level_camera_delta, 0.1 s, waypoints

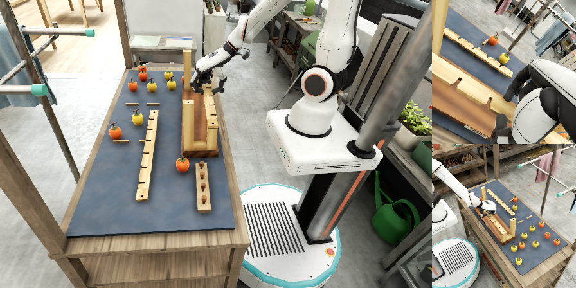R -4 538 966, -1 100 -2, -100 -1 -9, 16, tips 24 41 155, 25 92 156, 9 64 89, -15 61 79, -31 60 72. Base. Camera 1484, 4 64 76, 100 -6 0

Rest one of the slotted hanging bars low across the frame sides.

R500503500500500500484t502516494i503484493m500500500r500500500l501499500 B500500500
